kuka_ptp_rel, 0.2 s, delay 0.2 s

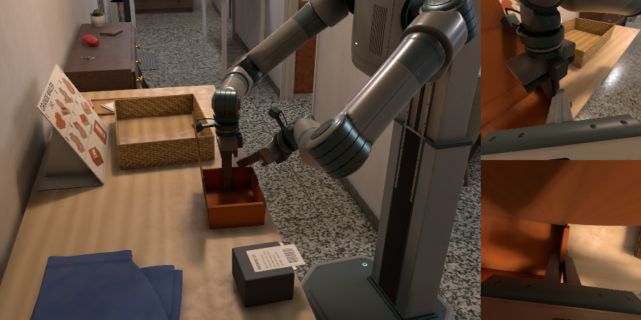R joints 44 22 -69 101 49 -97 76, 511 -65 15, 0 0 -100, -13 -99 0, 9. L joints 63 29 -115 125 -7 -53 87, 466 -52 84, 49 -63 -61, -74 -67 10, 0. Torso joints 802. Base. Camera 846 1262 788, -24 -86 -45, -96 27 0

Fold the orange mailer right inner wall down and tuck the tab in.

R: PTP_REL {A1 0.10, A2 0.09, A3 0.08, A4 0.81, A5 0.04, A6 -0.64, A7 0.51}
R: GRIP(6.5)
L: PTP_REL {A1 4.11, A2 0.68, A3 -0.82, A4 3.70, A5 3.94, A6 -1.86, A7 0.30}
